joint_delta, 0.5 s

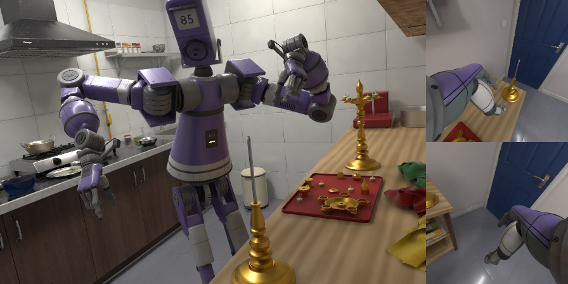R joints 78 134 -105 136 35 -18 80, 202 -456 172, 15 21 -97, 82 -57 0, 52, tips 15 1 124, 15 93 125, 7 43 75, -10 40 66. L joints 72 39 -19 132 80 -98 68, 379 74 416, -15 -54 -83, -97 24 2, 28, tips 15 -17 124, 15 -77 126, 6 -44 74, -10 -40 66. Torso joints 502. Base. Camera 1151 -591 505, -86 46 -19, 49 86 -12

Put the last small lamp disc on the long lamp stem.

R501498499499499498500499t500501501i500500500m500500500r500500500 L117639855547587532294501t500501500i500499500m500500500r500500500 B500500500
